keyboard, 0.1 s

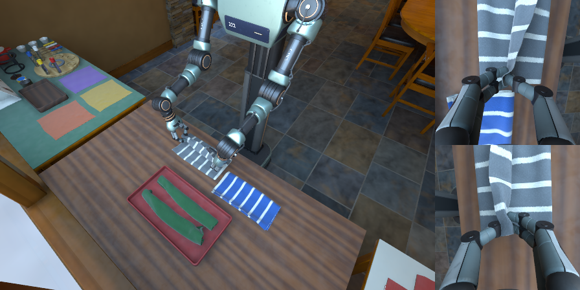R -181 897 754, 36 92 -12, -61 14 -78, 0, tips 0 -6 143, 12 7 144, -12 8 145. L 2 886 579, -15 95 29, 61 -14 78, 0, tips 0 4 142, 12 -6 145, -12 -3 144. Base. Camera 1724, 0 78 62, 100 0 0

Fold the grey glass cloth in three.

-
